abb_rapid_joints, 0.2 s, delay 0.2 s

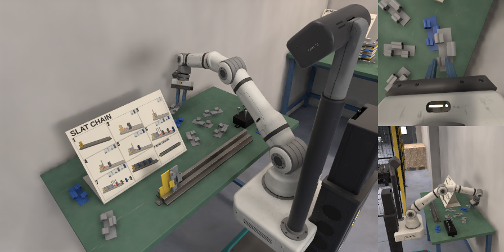R joints 9 50 56 22 89 -127, 711 -18 73, -18 40 -90, 91 42 1, 22. Torso joints 382. Base. Camera -250 730 782, 63 -52 -58, -67 -74 -6
MoveAbsJ [8.8,50.3,55.5,21.6,88.9,-126.8], vmax, fine, tool0;
g_MoveTo 21.9;
Set_torso [381.6];
Set_base [0.0,0.0,0.0];

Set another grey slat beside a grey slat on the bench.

MoveAbsJ [16.0,54.7,49.0,17.8,95.2,-138.1], vmax, fine, tool0;
g_MoveTo 0.0;
Set_base [0.0,0.1,0.0];
